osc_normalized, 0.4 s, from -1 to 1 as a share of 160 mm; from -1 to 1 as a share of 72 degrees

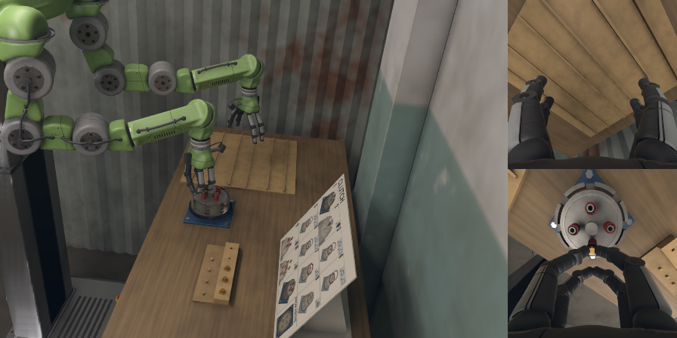R 490 -49 104, 0 -1 -100, 70 -72 1, 5, tips 19 -10 147, 18 11 147, -18 6 145, -18 -5 146. L 593 342 121, 0 0 -100, -71 71 0, 126, tips 18 76 146, 18 -76 146, -18 -71 147, -18 72 147. Base. Camera 716 -1354 975, -4 86 -51, 99 9 8

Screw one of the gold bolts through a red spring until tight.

[0.002, -0.002, -0.012, 0.000, 0.000, 0.000, 1.00, 0.000, 0.000, 0.000, 0.000, 0.000, 0.000, 0.000, 0.000, 0.000, 0.000, 0.000, 0.000, 0.000, 0.000, 0.000, 0.000, 0.000, 0.000, -1.00, 0.000, 0.000, 0.000, 0.000, 0.000, 0.000, 0.000, 0.000, 0.000, 0.000, 0.000, 0.000, 0.000, 0.000, 0.000]
